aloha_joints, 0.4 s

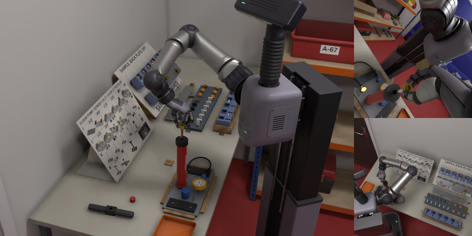R joints 136 59 46 123 -35 -86 -109, 298 -145 308, -1 2 -100, -90 43 2, 17, tips 13 23 105, 20 52 105, 5 53 105, -8 36 48. Torso joints 828. Base. Camera 675 1062 1126, -24 -81 -53, -96 28 0
[2.374, 1.028, 0.797, 2.138, -0.614, -1.499, -1.894, 0.21, 0.013, 0.023, 0.105, 0.020, 0.052, 0.105, 0.005, 0.053, 0.105, -0.008, 0.036, 0.048, 0.828, 0.000, 0.000, 0.000]

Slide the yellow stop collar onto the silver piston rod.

[2.382, 1.020, 0.793, 2.155, -0.639, -1.481, -1.875, 0.03, 0.014, 0.031, 0.103, 0.020, 0.049, 0.104, 0.005, 0.049, 0.104, -0.008, 0.036, 0.048, 0.828, 0.000, 0.000, 0.000]
